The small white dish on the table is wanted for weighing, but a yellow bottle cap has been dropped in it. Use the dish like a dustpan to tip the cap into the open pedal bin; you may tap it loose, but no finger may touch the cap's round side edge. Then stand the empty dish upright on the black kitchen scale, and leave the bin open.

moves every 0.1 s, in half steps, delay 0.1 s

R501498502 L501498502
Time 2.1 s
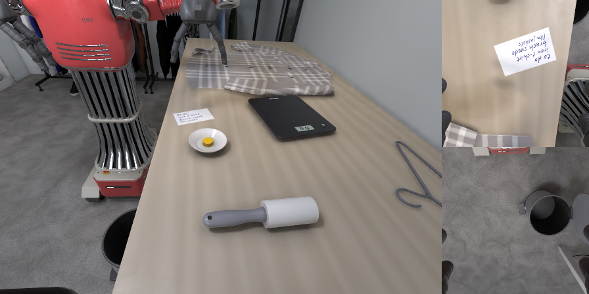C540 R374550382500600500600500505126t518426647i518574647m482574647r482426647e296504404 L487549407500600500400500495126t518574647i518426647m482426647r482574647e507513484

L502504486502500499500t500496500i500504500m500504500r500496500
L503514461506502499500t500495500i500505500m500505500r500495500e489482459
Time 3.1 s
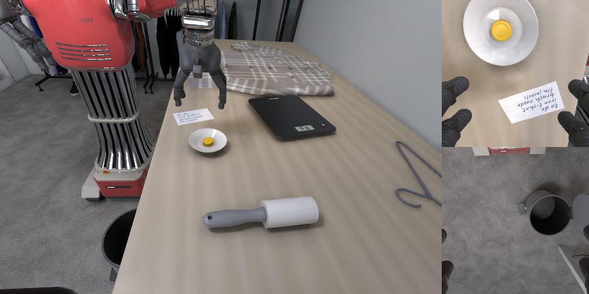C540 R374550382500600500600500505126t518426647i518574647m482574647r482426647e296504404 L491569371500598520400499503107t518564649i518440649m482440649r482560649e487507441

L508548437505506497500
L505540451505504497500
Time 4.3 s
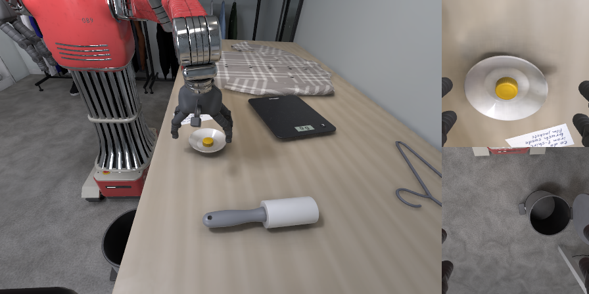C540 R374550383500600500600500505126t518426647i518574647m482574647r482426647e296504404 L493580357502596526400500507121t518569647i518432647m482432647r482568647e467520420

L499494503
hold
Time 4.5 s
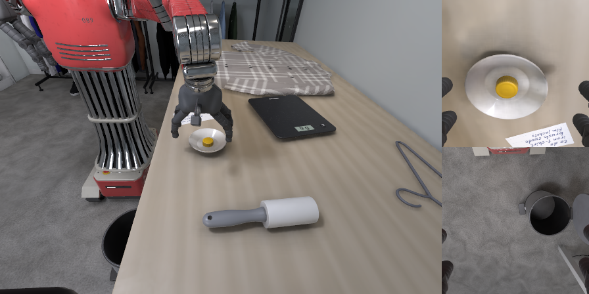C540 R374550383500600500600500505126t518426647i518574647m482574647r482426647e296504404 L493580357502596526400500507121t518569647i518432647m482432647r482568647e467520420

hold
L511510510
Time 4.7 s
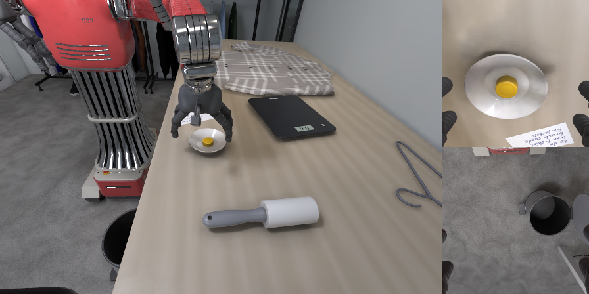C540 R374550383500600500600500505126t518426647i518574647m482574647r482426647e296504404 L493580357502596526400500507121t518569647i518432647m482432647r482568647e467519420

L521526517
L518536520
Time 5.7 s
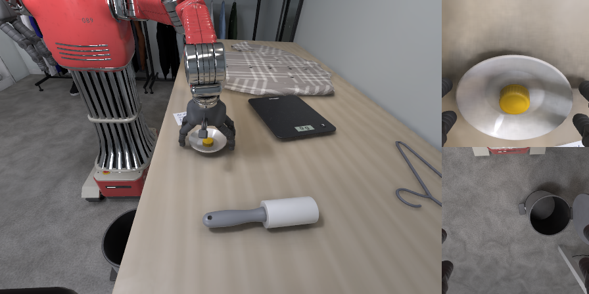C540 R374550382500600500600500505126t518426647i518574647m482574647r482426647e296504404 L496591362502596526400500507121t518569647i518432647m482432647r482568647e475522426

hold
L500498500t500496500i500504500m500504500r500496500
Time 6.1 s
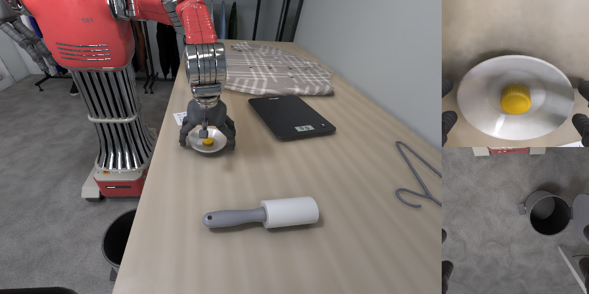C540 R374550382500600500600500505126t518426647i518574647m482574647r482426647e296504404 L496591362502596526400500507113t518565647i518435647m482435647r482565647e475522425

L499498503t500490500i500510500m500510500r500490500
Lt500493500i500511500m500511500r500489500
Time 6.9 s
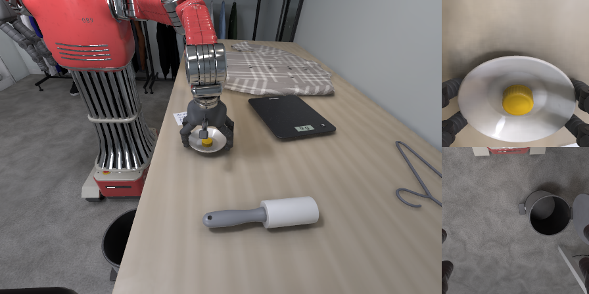C540 R374550382500600500600500505126t518426647i518574647m482574647r482426647e296504404 L496592362502596526400500507097t519558647i518445647m482446647r482557646e475522426

L499470503
L496454500
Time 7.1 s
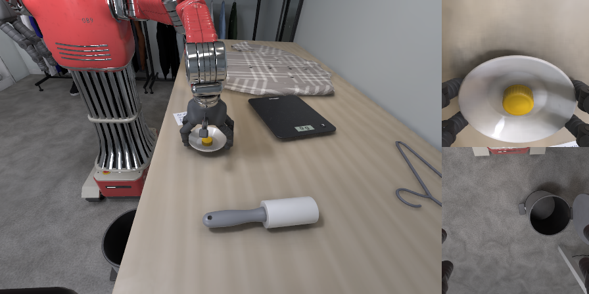C540 R374550382500600500600500505126t518426647i518574647m482574647r482426647e296504404 L496589362502597526400500507096t519558647i518445647m482447647r482557646e475521426

L491444500m500514501
L486444498e495468503
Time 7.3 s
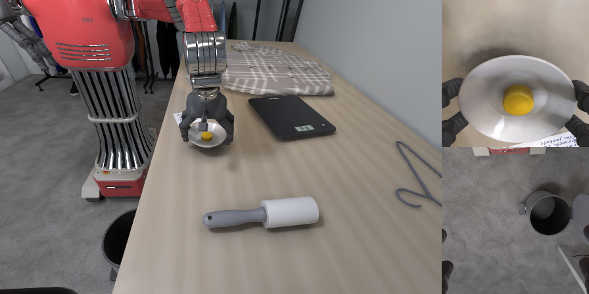C540 R374550382500600500600500505126t518426647i518574647m482574647r482426647e296504404 L495584362502597526400500507096t519558647i518445647m482447647r482557646e475518426

L485450501e495470504
L487470502
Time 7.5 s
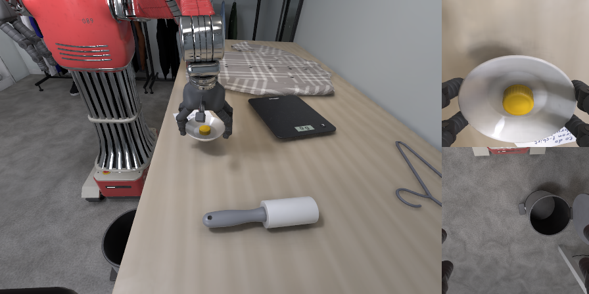C540 R374551382500600500600500505126t518426647i518574647m482574647r482426647e296505404 L494579362502597526400500507096t519558647i518445647m482446647r482557646e475515426

hold
hold
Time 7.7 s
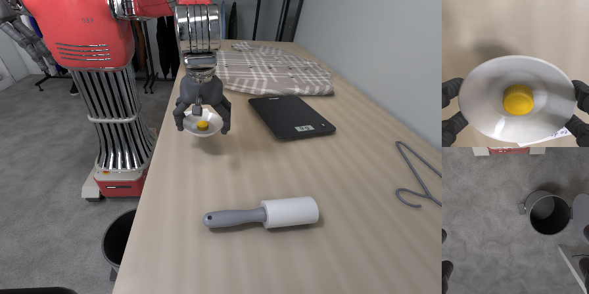C540 R374550383500600500600500505126t518426647i518574647m482574647r482426647e296504404 L493577362502597526400500507096t519558647i518445647m482446647r482557646e475514427

hold
L470488497500494500500
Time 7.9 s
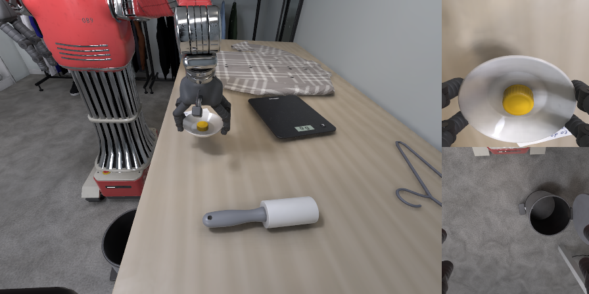C540 R374551382500600500600500505126t518426647i518574647m482574647r482426647e296504404 L493578362502596526400500507096t519558647i518445647m482446647r482557646e475514426

L439480493500488500500
L411476489500484500500
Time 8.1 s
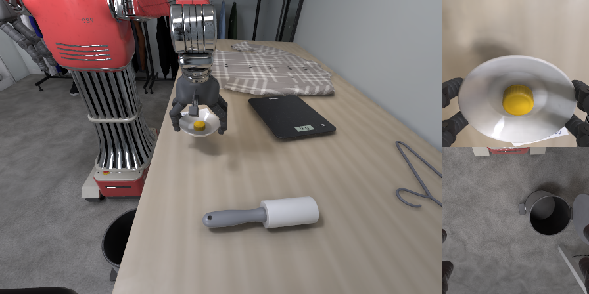C540 R374550383500600500600500505126t518426647i518574647m482574647r482426647e296504404 L487576361501596526400500503096t519558647i518445647m482446647r482557646e474513426

L397478489498480501500
L388482487498476501500
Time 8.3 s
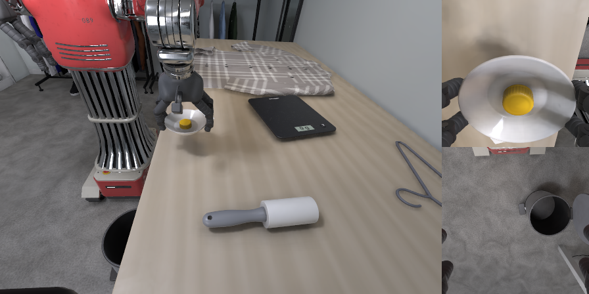C540 R374550382500600500600500505126t518426647i518574647m482574647r482426647e296504404 L476574359499597526400500495096t519558647i518445647m482446647r482557646e473511426

L386488488500476500500e473484484
L383494487501478502500e466488479
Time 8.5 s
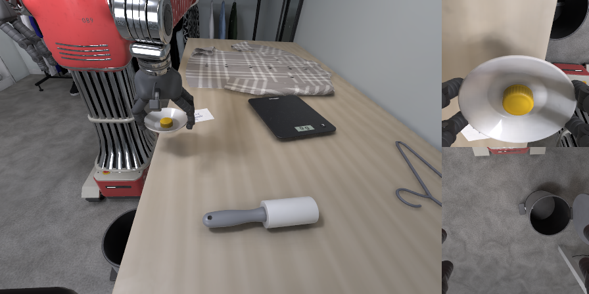C540 R374550383500600500600500505126t518426647i518574647m482574647r482426647e296504404 L464573357497597526401500486096t519558647i518445647m482446647r482557646e470509424

L386496488501478502500e463492478
L386496488500476500500e460496477
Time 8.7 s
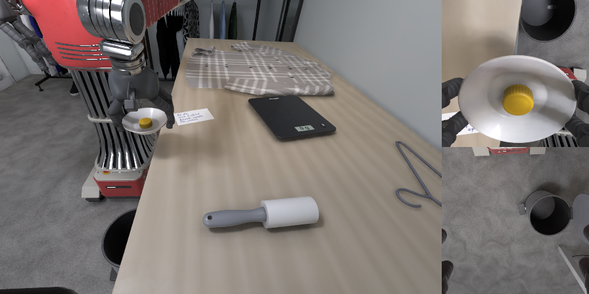C540 R374550383500600500600500505126t518426647i518574647m482574647r482426647e296504404 L452573356495596526402500479096t519558647i518445647m482446647r482557646e466508422

L385496486500476500500e456496477
L385498486498476501500e452498474
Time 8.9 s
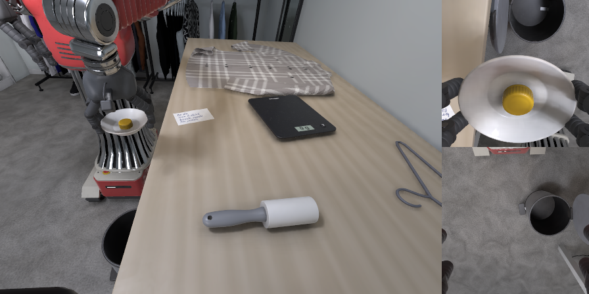C540 R374550383500600500600500505126t518426647i518574647m482574647r482426647e296504404 L440573354493597525405500470096t519558647i518445647m482446647r482557646e461508419

L389504486498476501500e451502477
L394520486497476499500e449508476
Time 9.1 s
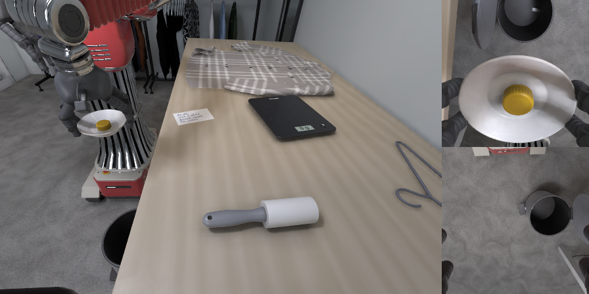C540 R374550382500600500600500505126t518426647i518574647m482574647r482426647e296504404 L428574352491597524408500462096t519558647i518445647m482446647r482557646e456508416

L402540485495476498500e452514478
L427568486492478497500
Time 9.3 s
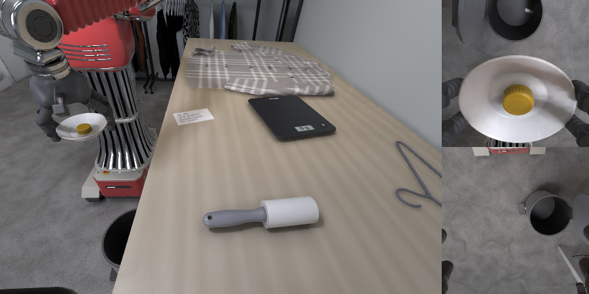C540 R374550383500600500600500505126t518426647i518574647m482574647r482426647e296504404 L417578350490597522411501454096t519558647i518445647m482446647r482557646e450509414

L456590487489482496500
L486606489486486493500
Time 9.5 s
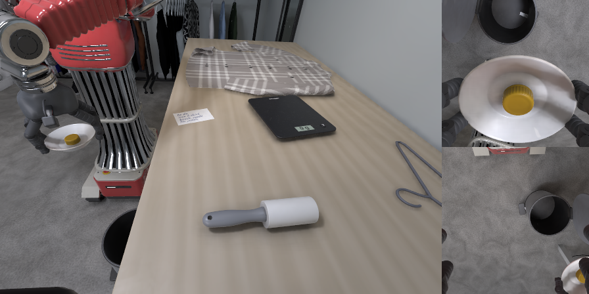C540 R374550383500600500600500505126t518426647i518574647m482574647r482426647e296504404 L412588348490598518415501448096t519558647i518445647m482446647r482557646e448513412

L506610490486490493500
L523606493488492493500
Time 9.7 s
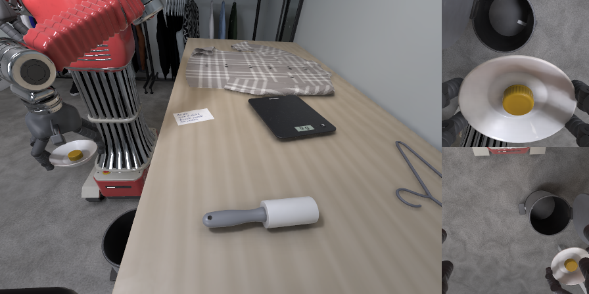C540 R374550382500600500600500505126t518426647i518574647m482574647r482426647e296504404 L412600347492599512417500444096t519558647i518445647m482446647r482557646e449518412

L527608496487492491500
L524606495484494490500
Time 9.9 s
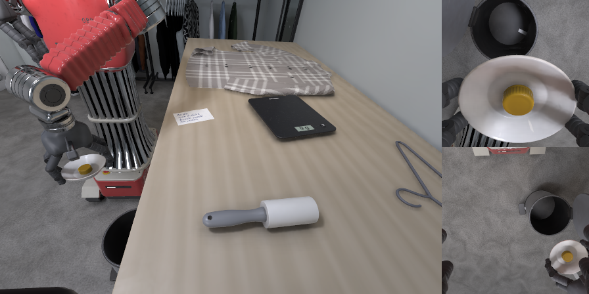C540 R374550382500600500600500505126t518426647i518574647m482574647r482426647e296504404 L415612346495600508419501442096t519558647i518445647m482446647r482557646e449523411

L522606496481494487500
L521612497477496484500e504560503
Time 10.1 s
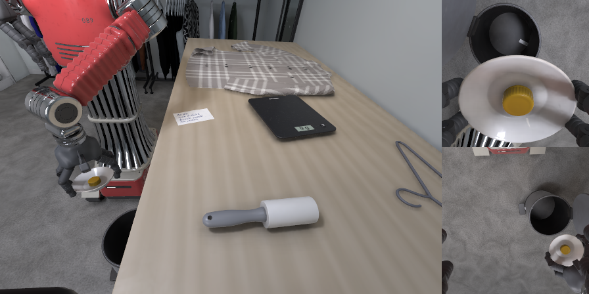C540 R374550383500600500600500505126t518426647i518574647m482574647r482426647e296504404 L418624345500600502420501440096t519558647i518445647m482446647r482557646e449528411

L514606498474496482500e502564504
L512604501470496479500e495564504
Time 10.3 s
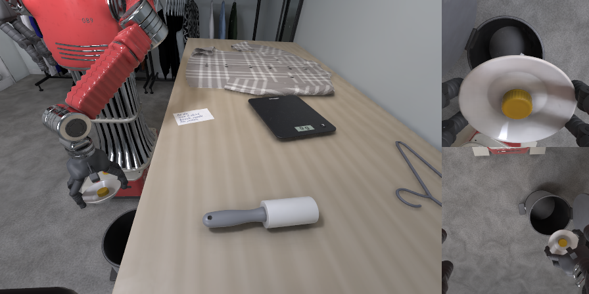C540 R374550382500600500600500505126t518426647i518574647m482574647r482426647e296504404 L420636345506600493421501439096t519558647i518445647m482446647r482557646e449535412

L507594501466498476500e489560505
L504584503466500476500e483564506
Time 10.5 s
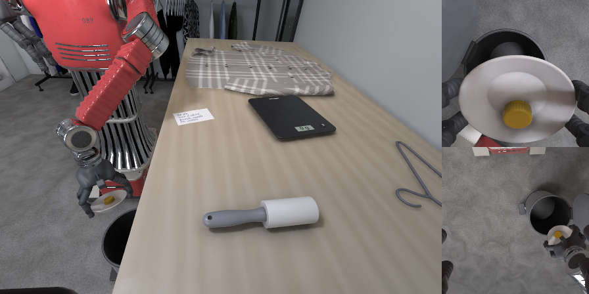C540 R374550382500600500600500505126t518426647i518574647m482574647r482426647e296504404 L421646344515597482421500438096t519558647i518445647m482446647r482557646e448542412

L500580504468500475500e477572508
L501566502466498476500e477572513
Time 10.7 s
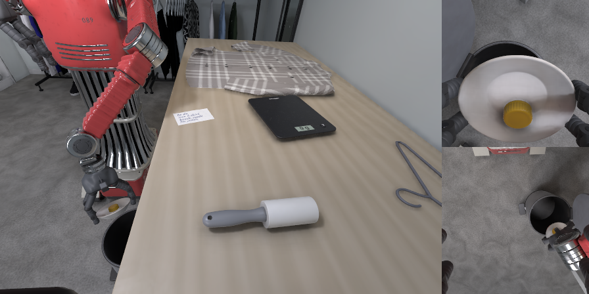C540 R374550382500600500600500505126t518426647i518574647m482574647r482426647e296504404 L421655344523593471421501438096t519558647i518445647m482446647r482557646e446549413

L503560501466498476500e471570514
L506542499466500476500
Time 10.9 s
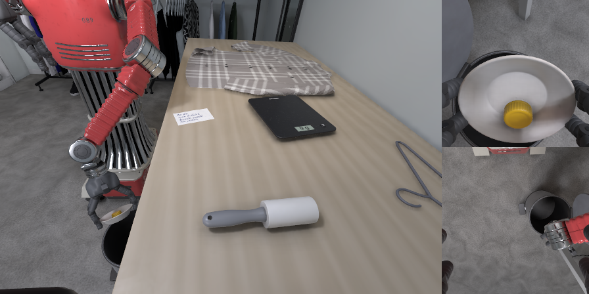C540 R374550382500600500600500505126t518426647i518574647m482574647r482426647e296504404 L422662344531587461422500437096t519558647i518445647m482446647r482557646e443556414

L507532501467500473500
L511518499467500473500
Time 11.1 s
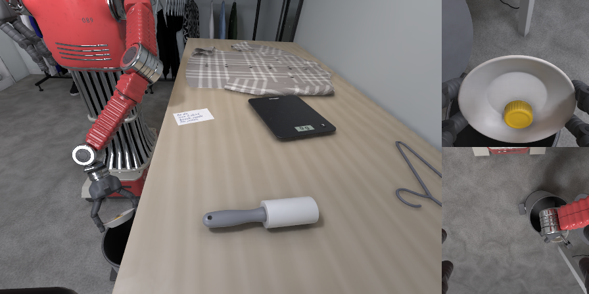C540 R374550382500600500600500505126t518426647i518574647m482574647r482426647e296504404 L423666344539578451422500438096t519558647i518445647m482446647r482557646e439561415

L511510499468500475500
L513508500468500475500
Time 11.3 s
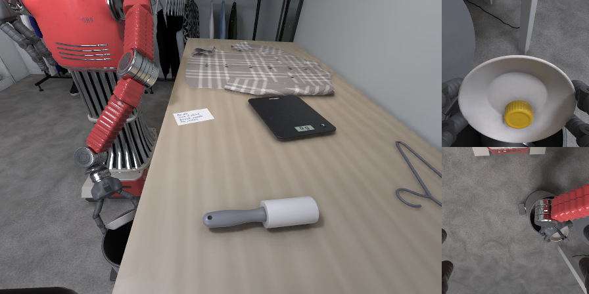C540 R374550383500600500600500505126t518426647i518574647m482574647r482426647e296504404 L424667343546568443422500438096t519558647i518445647m482446647r482557646e435566416

L513508498468500475500
L513510498468500475500
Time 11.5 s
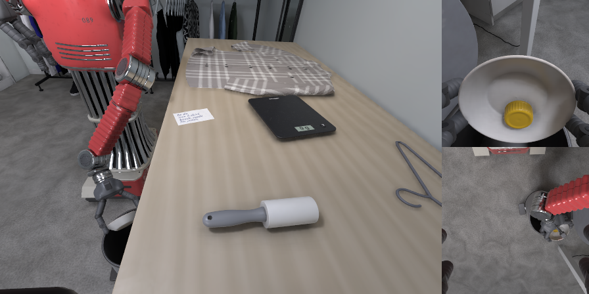C540 R374550382500600500600500505126t518426647i518574647m482574647r482426647e296504404 L426668343552557436422500437096t519558647i518445647m482446647r482557646e431570418

L511508499469500477500
L509506500473500480500
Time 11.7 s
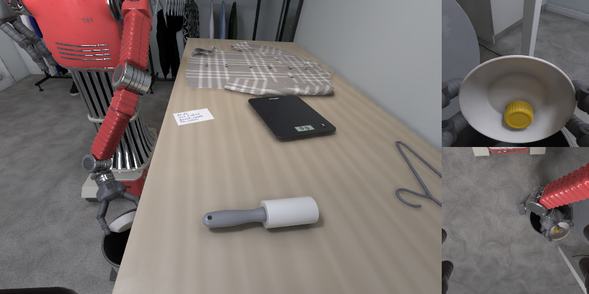C540 R374550382500600500600500505126t518426647i518574647m482574647r482426647e296504404 L427669342556545430422500437096t519558647i518445647m482446647r482557646e426577421

L506504499479500483500
L504500500487500491500
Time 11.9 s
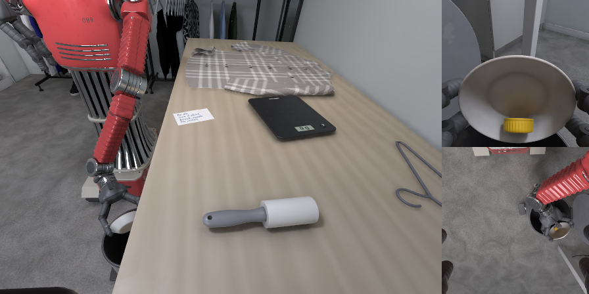C540 R374550382500600500600500505126t518426647i518574647m482574647r482426647e296504404 L428670342559535427422500437096t519558647i518445647m482446647r482557646e421582425

hold
hold
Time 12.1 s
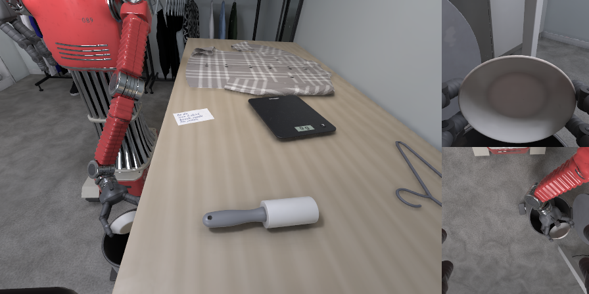C540 R374550382500600500600500505126t518426647i518574647m482574647r482426647e296504404 L428670342559533426422500437096t519558647i518445647m482446647r482557646e419584426

hold
hold
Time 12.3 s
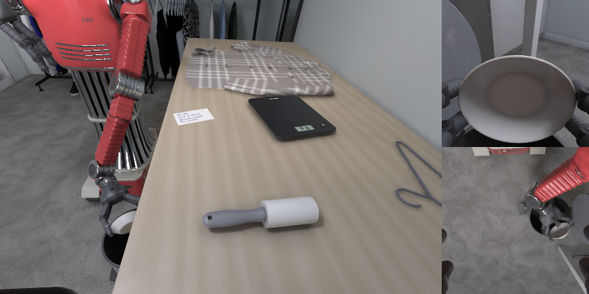C540 R374550382500600500600500505126t518426647i518574647m482574647r482426647e296504404 L428670342559533426422500438096t519558647i518445647m482446647r482557646e419584426

L499486503509500505500
L498474505517500512500
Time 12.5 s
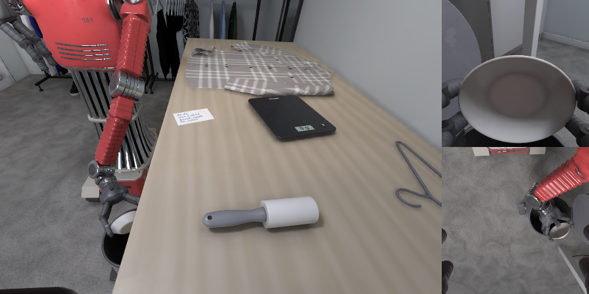C540 R374550382500600500600500505126t518426647i518574647m482574647r482426647e296504404 L428669342558535427422500438096t519558647i518445647m482446647r482557646e421582425

L498462505525500519500
L497456508529500524500
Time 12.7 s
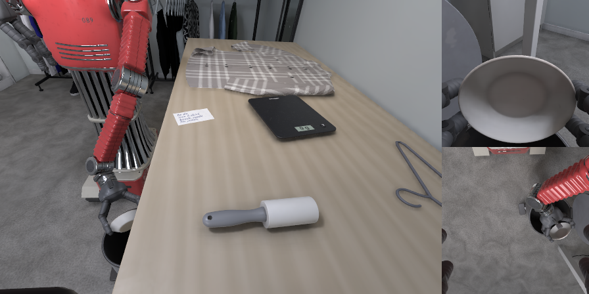C540 R374550382500600500600500505126t518426647i518574647m482574647r482426647e296504404 L428666343556545430422500438096t519558647i518445647m482446647r482557646e429574420

L497452508531500523500
L497448508532500525500
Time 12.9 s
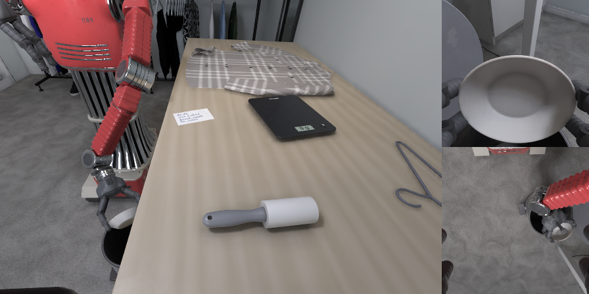C540 R374550382500600500600500505126t518426647i518574647m482574647r482426647e296504404 L427662344551557436422500438096t519558647i518445647m482446647r482557646e436565416

L496442506532500525500
L499434503532502525500
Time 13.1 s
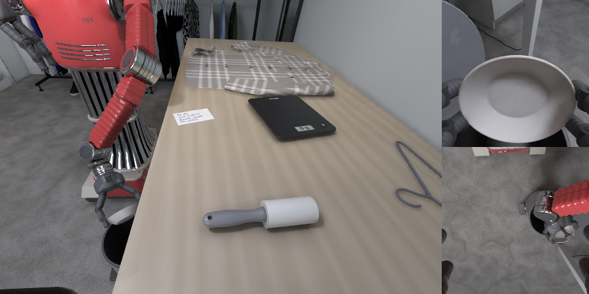C540 R374550382500600500600500505126t518426647i518574647m482574647r482426647e296504404 L427657344546568443422500438096t519558647i518445647m482446647r482557646e444557415

L500426500532504525500e557420493
L502418499532504525500e552420497
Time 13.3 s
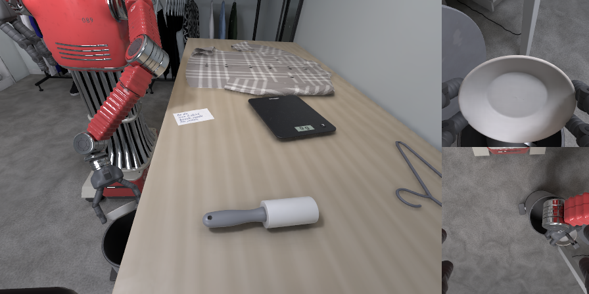C540 R374550382500600500600500505126t518426647i518574647m482574647r482426647e296504404 L427650345538578450421500439096t519558647i518445647m482446647r482557646e450549414

L501412497534504524500
L502410499534504524500
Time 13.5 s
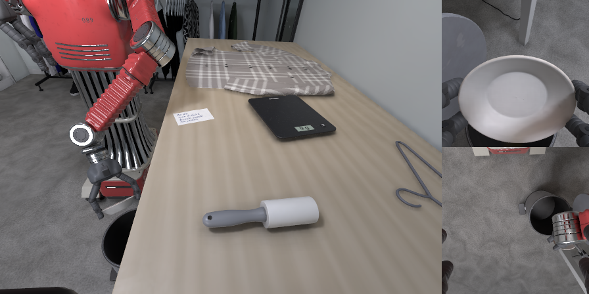C540 R374550383500600500600500505126t518426647i518574647m482574647r482426647e296504404 L427642345531586460420500440096t519558647i518445647m482446647r482557646e455541415

L500408500533506522500
L498406501533506522500
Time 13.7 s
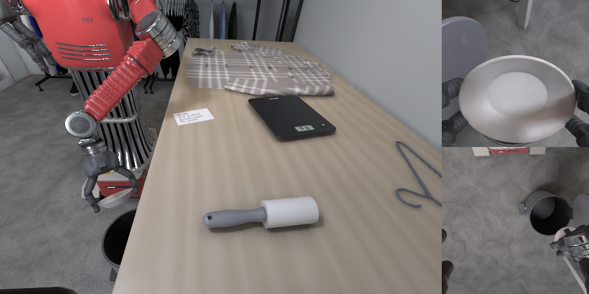C540 R374550382500600500600500505126t518426647i518574647m482574647r482426647e296504404 L426633345522593470419500442096t519558647i518445647m482446647r482557646e459535416

L497400504533506522500
L496392506533508522500
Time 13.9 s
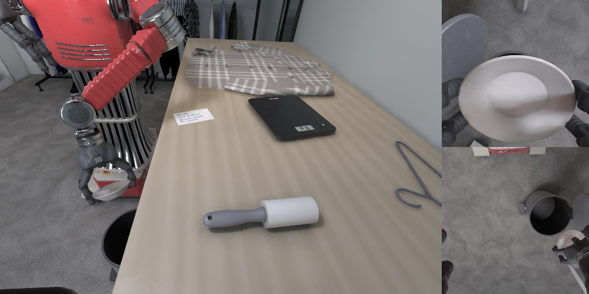C540 R374550382500600500600500505126t518426647i518574647m482574647r482426647e296504404 L426623346514597480417500444096t519558647i518445647m482446647r482557646e462530417

L494386512532510520500
L493382514531510519500
